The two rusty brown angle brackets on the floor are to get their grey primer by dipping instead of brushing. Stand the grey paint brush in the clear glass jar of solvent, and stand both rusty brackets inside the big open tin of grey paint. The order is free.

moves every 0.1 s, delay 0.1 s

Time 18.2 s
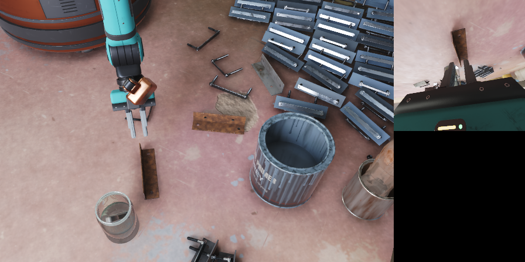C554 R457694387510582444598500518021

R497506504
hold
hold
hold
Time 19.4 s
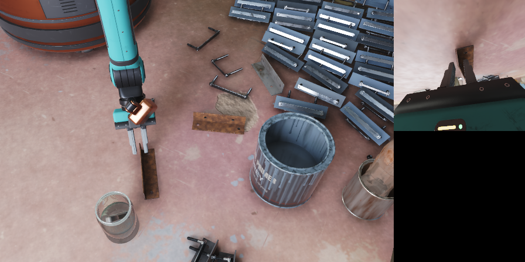C554 R456711384509582444599500517021

hold
hold
hold
hold
R500499500500501500479
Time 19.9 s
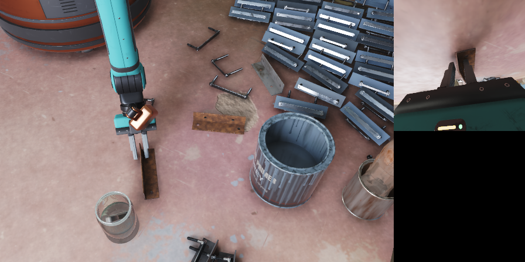C554 R456714382509582444599500517021

hold
hold
hold
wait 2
R500493499500500500509
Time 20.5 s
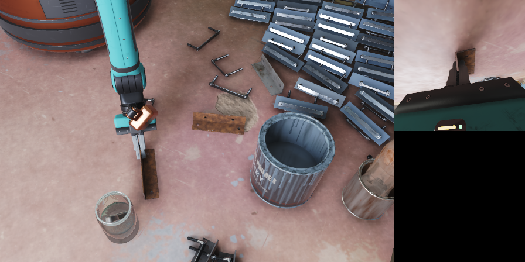C554 R456714382509582444599500516003

R501486498
R501473495
R502462493
R502452489
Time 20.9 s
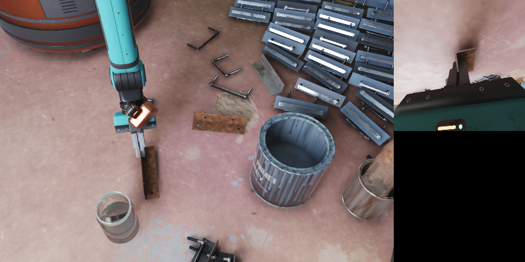C554 R457709381509582444599500516003

R502446486499500500500
R502441483
R503438482
R508436485500499500500
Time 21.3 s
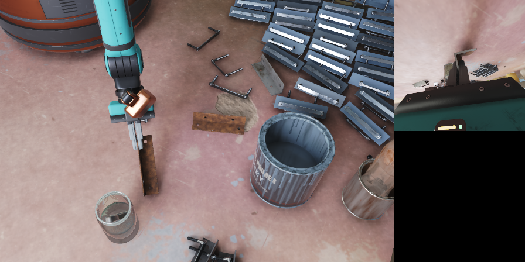C554 R457692377509582443599500516003

R514436489500497500500
R526439495500494499500
R537444499500492499500
R547447501500490499500
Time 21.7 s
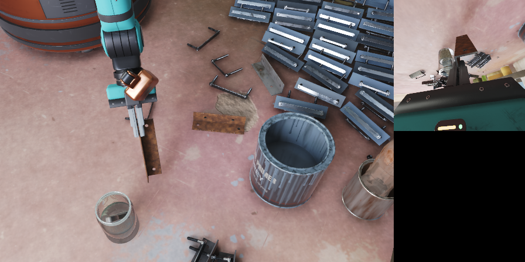C554 R463672373512582444598500520003

R553449503501489500500
R555450503500489500500
R557451503500489499500
R557451503500488499500
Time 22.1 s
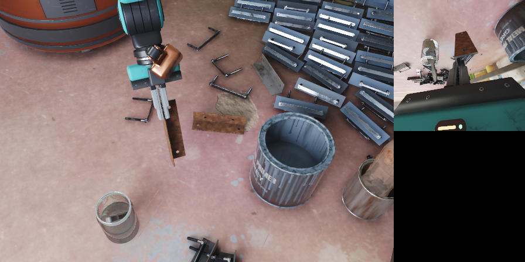C554 R480656374518583447595500532003

R556451503500488499500
R556451504500488500500
R556451503499489500500
R554452503499489500500
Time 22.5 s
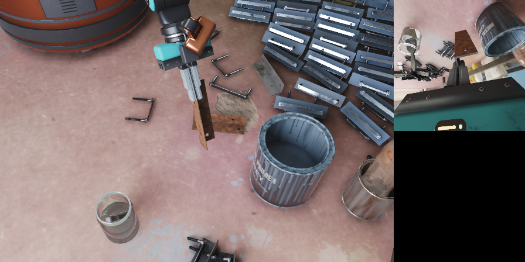C554 R499640375525583450590500544003

R550457503499490499500
R539464503499492499500
R528474502499494499500
R516484502
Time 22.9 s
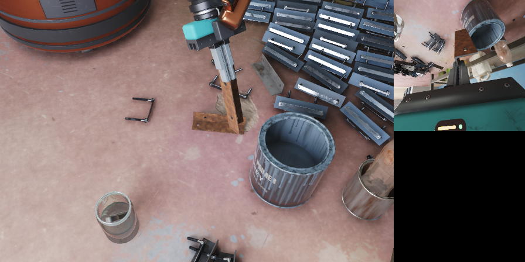C554 R515627376531582452584500554003

hold
hold
R500497500
hold
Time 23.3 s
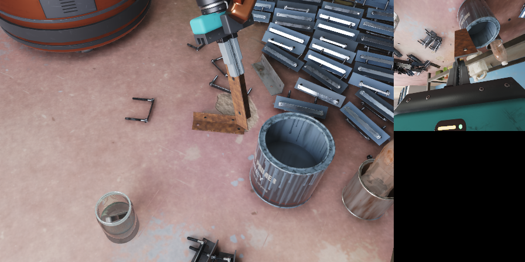C554 R518625376532582452583500555003

hold
R500497501500500500504
hold
hold
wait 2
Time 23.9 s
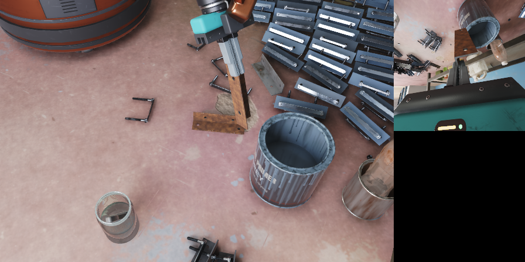C554 R518625376532582452583500555003

hold
R507498499500499500500
R517498498502497501500
R534498497504494502500
R548498496506492504500
R556500493507491505500
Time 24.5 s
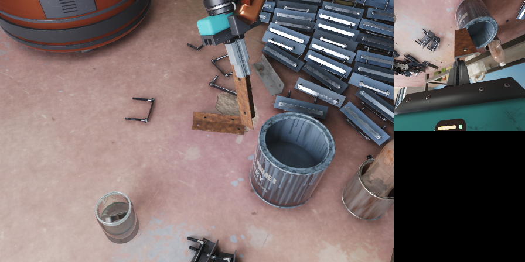C554 R523625375532583455582500558003

R556505492508492506500
R548517491508494507500
R537528490509496508500
R524539488509497509500
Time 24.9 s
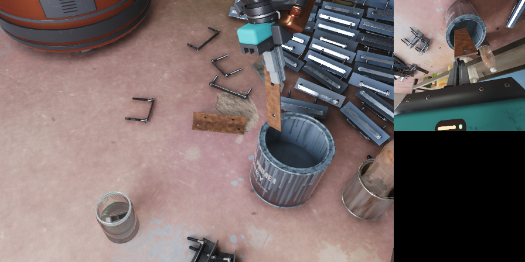C554 R541627373530589466576500565003

R516546488510499509500
R512550490508500507500
R508553492507500506500
R506555494505500504500
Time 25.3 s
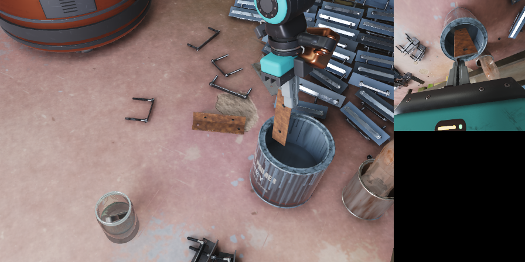C554 R548642369520595477575500566003

R504556495503500503500
R503555497502500502500
R502553498502500502500
R501547499
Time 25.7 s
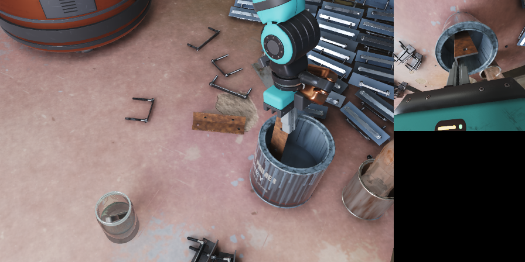C554 R550662367516597482575500566003

R501540499501500501500
R500531500
R500523500
R500515500
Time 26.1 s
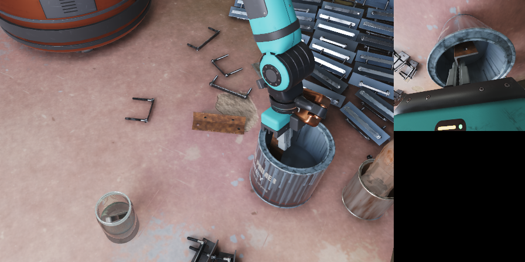C554 R550677366515597483575500566003

R500509500
R500504500
hold
hold
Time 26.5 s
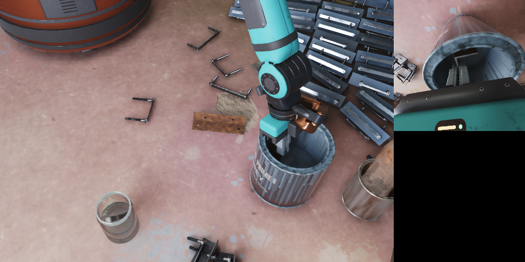C554 R550681366515598483575500567003

R499502501500500500518
hold
hold
hold
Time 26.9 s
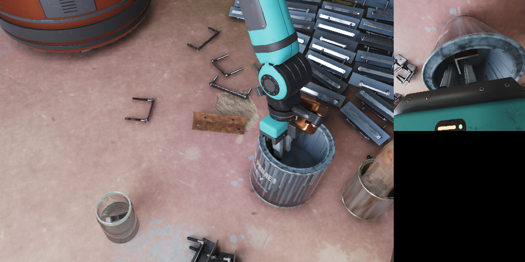C554 R550682366514598484575500567021

R500496500
R500492500
R500484500
R500471501
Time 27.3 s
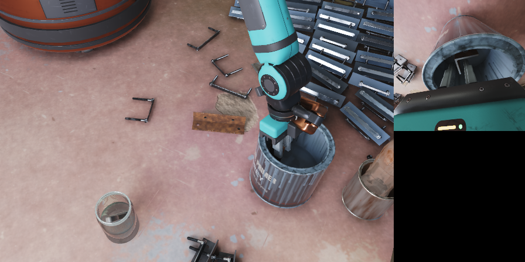C554 R550682366515598484575500567021

R500459501
R499450502500499501500
R496447503499498501500
R487454510497496501500
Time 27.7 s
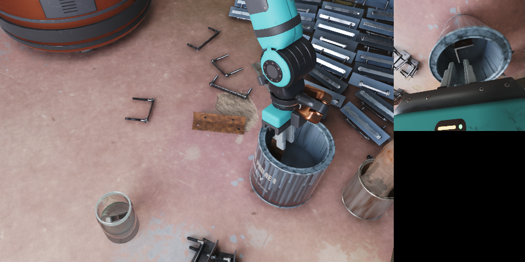C554 R550671366515598484575500567021

R478464518495493501500
R466480528492489502500
R457494536491486502500
R452506542491483501500
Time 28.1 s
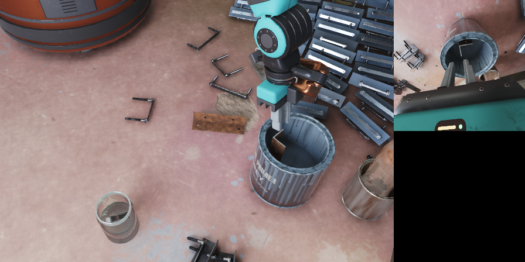C554 R544658371515597480570505572021

R451514544492482500500
R452521544493481499500
R454526543494481498500
R455531542496482496500
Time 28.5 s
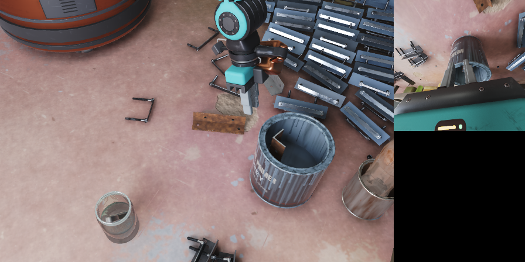C554 R528662385519594473554513583021

R457535542498483494500
R459538542500483492500
R461541541501483491500
R463543540502484489500
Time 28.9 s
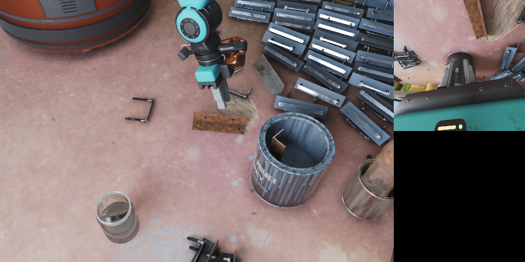C554 R513673399530592475536513592021

R465545539503485488500
R468545536505487486500
R471542532505489486500
R477534526505492488500
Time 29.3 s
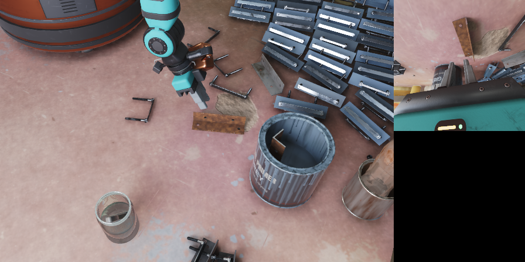C554 R501688411546587484520507598021

R484523519503494491500
R491512510502497495500
hold
R499501501
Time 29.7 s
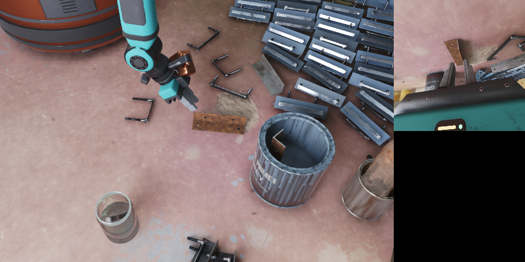C554 R495698419557582492513501599021

hold
hold
hold
R502505500
R505512499
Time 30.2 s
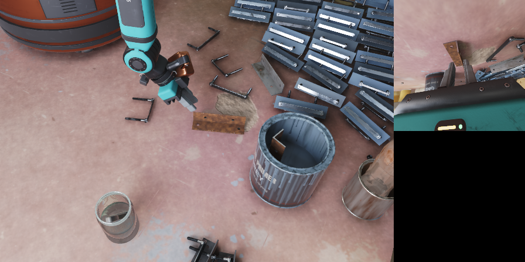C554 R495699419557582492513500599021

R510522499500499500500
R513528499
R514530499
R514526499
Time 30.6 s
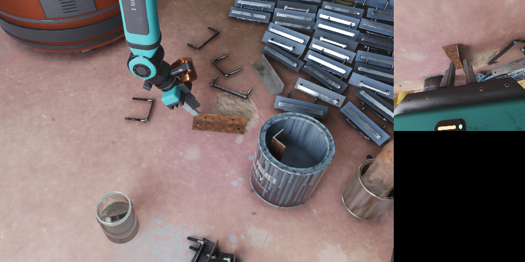C554 R497705418557582493512500599021

R511519499
R508513499
hold
R502502500
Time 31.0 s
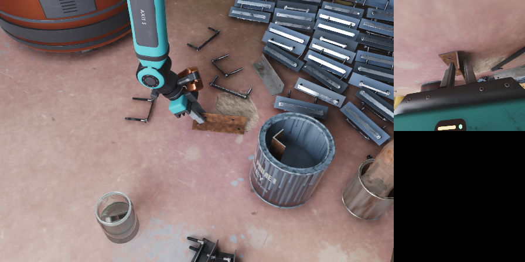C554 R501713418557582493512500599021

hold
hold
R500499500500500500479
hold
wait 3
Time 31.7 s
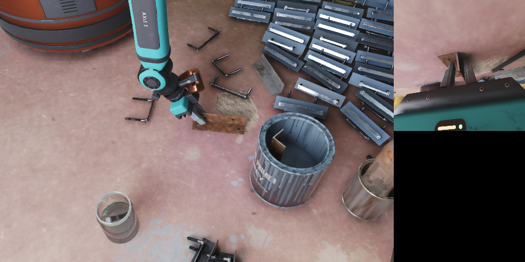C554 R502714418557582493512500599021

hold
hold
hold
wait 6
R501493499500500500508
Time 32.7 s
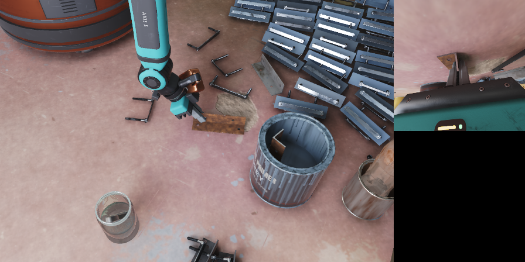C554 R502714418557582493512500599003

R502487499
R504474499
R507463499
R511453499
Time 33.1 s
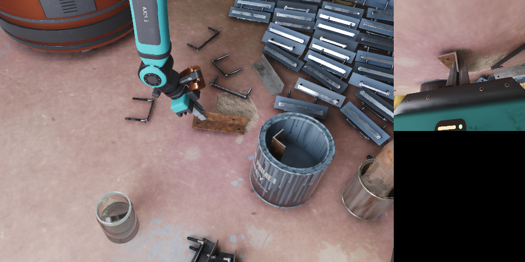C554 R503709418557582493512500599003

R514446498
R517440498
R518436498
R517434497500501500500
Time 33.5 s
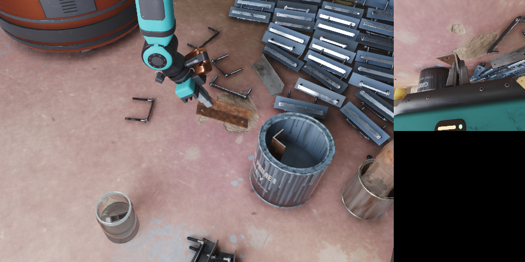C554 R507692417556582493512500599003

R515432496500503500500
R513430493500506501500
R512429489500508501500
R513430486499511501500
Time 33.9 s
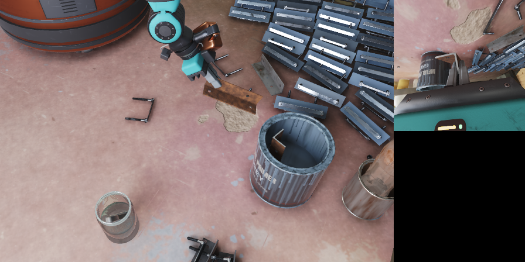C554 R512670415555583491516500599003

R515430483499513501500
R518431481499514500500
R520432479499514500500
R522435475498514499500
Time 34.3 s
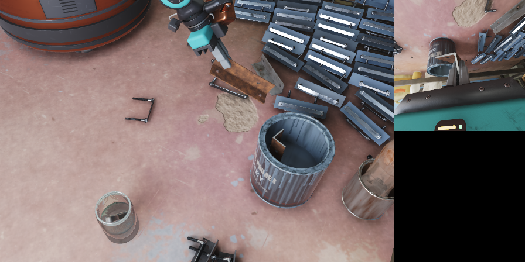C554 R518647410552584483530501595003

R525438472498514498500
R530444467498515497500
R534453463498515497500
R537469461499515497500
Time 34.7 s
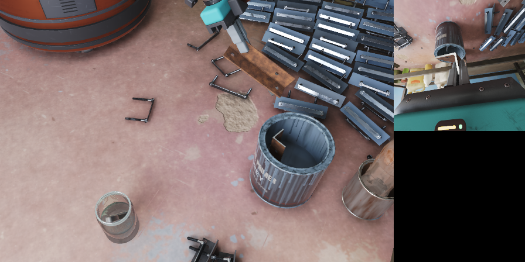C554 R526628400549583473546501589003

R537484462499514498500
R531497469500511498500
R523503477500508499500
R512503487
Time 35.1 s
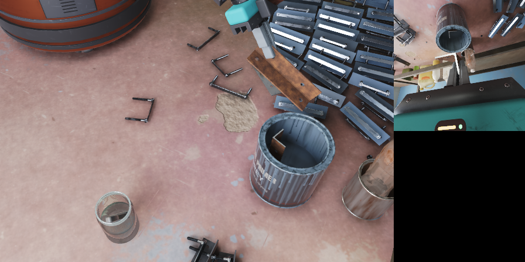C554 R538624388546582466559501581003

hold
hold
hold
R500498500
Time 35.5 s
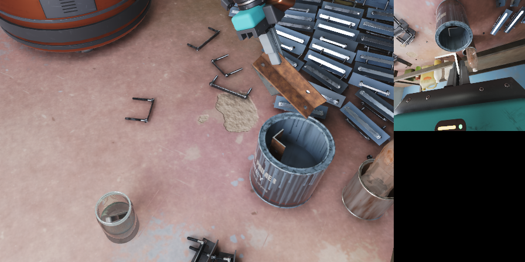C554 R540625386545582465561500579003

hold
R500498500499500499504
hold
hold
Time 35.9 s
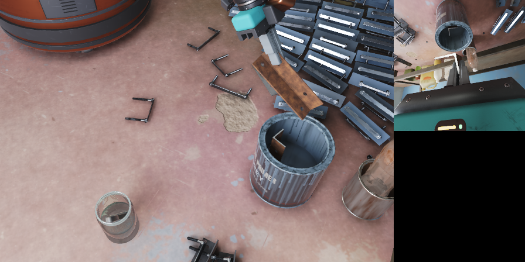C554 R540625385545582465561500579003

hold
R500497501500500500500
hold
hold
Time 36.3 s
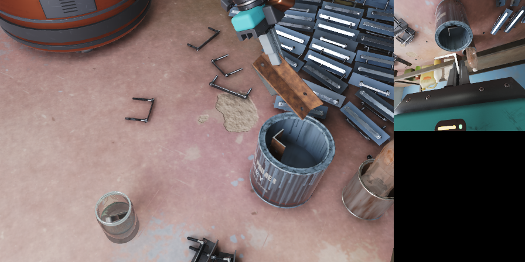C554 R540625386545582465561500579003

hold
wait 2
R500497500499500499509
hold
hold
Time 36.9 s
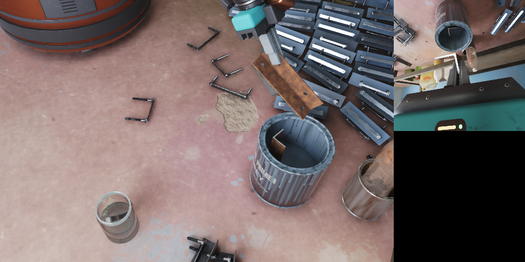C554 R540625386545582465561500579003

hold
R499498500500500500500
hold
hold
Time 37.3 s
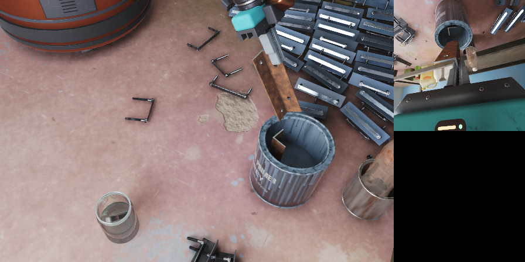C554 R540625385546581464561500579003

hold
R500497501
hold
hold
